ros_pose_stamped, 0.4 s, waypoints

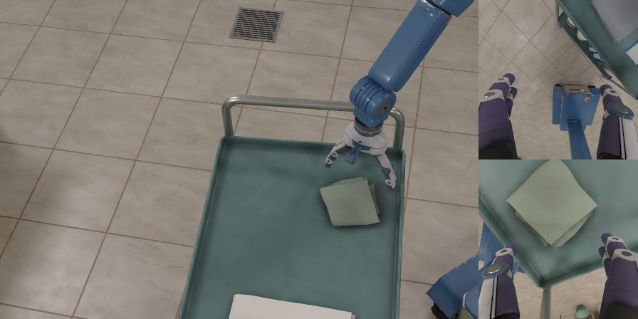R 545 -301 867, 5 -3 -100, 47 -88 5, 126, tips 0 -74 146, 12 74 147, -12 73 147. L 659 225 826, 0 0 -100, 0 -100 0, 126, tips 0 75 145, 12 -74 147, -12 -74 147. Camera 1274 558 2261, -29 -57 -77, -85 52 -7
right_pose: {position: {x: 0.5453, y: -0.3011, z: 0.8668}, orientation: {x: 0.969, y: 0.243, z: 0.019, w: 0.022}}
right_gripper: {position: 0.1261}
right_thumb: {thumb_x: 0.0000, thumb_y: -0.0742, thumb_z: 0.1457}
right_index: {index_x: 0.0115, index_y: 0.0735, index_z: 0.1467}
right_middle: {middle_x: -0.0115, middle_y: 0.0729, middle_z: 0.1467}
left_pose: {position: {x: 0.6585, y: 0.2251, z: 0.8257}, orientation: {x: 1.000, y: 0.000, z: -0.002, w: 0.000}}
left_gripper: {position: 0.1261}
left_thumb: {thumb_x: 0.0000, thumb_y: 0.0752, thumb_z: 0.1454}
left_index: {index_x: 0.0115, index_y: -0.0741, index_z: 0.1465}
left_middle: {middle_x: -0.0115, middle_y: -0.0741, middle_z: 0.1465}

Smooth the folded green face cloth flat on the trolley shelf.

right_pose: {position: {x: 0.5552, y: -0.3024, z: 0.8654}, orientation: {x: 0.942, y: 0.334, z: 0.024, w: 0.030}}
right_gripper: {position: 0.1256}
right_thumb: {thumb_x: 0.0000, thumb_y: -0.0741, thumb_z: 0.1453}
right_index: {index_x: 0.0115, index_y: 0.0734, index_z: 0.1468}
right_middle: {middle_x: -0.0115, middle_y: 0.0726, middle_z: 0.1466}
left_pose: {position: {x: 0.6586, y: 0.2250, z: 0.8257}, orientation: {x: 1.000, y: 0.000, z: -0.001, w: 0.000}}
